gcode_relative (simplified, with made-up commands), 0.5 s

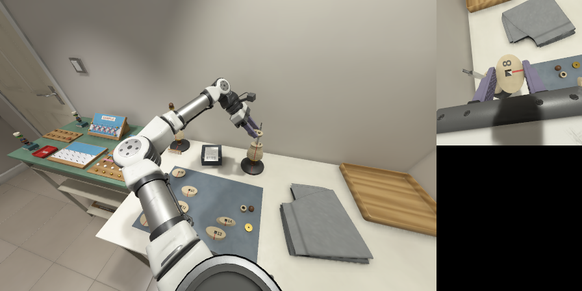R 779 -62 301, -10 -70 -71, -99 13 0, 45. Base. Head 9 40. Camera 254 13 652, 75 12 -65, 15 -99 0

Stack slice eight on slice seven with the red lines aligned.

G91 G1 X55.9 Y-23.2 Z33.7 A0.0 B0.1 C0.4 S35.3
